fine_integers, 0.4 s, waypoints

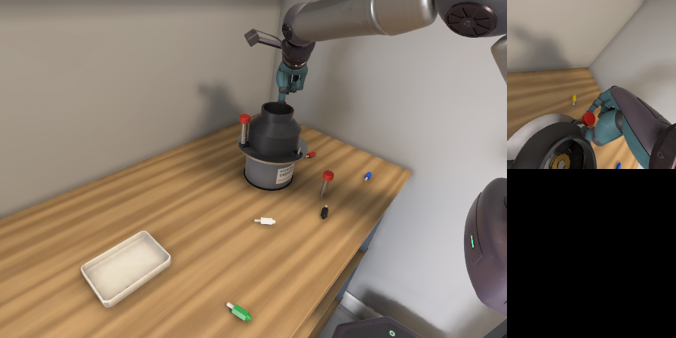R 634 -109 194, -1 1 -100, 47 -88 -1, 20, tips 16 23 124, 15 73 125, 6 43 72, -10 40 63, -21 38 57. Base. Camera 307 546 483, 42 -70 -58, -82 -56 8
63441,-10895,19386,-30337,-7646,77,2004,1571,2273,12413,1499,7254,12504,642,4301,7240,-960,4044,6327,-2112,3836,5674,0,0,0

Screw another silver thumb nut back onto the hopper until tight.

63308,-10928,19234,-25399,-18470,39,2080,1486,2193,12411,1508,7143,12510,640,4309,7348,-960,4032,6582,-2107,3837,5883,-7,-5,2
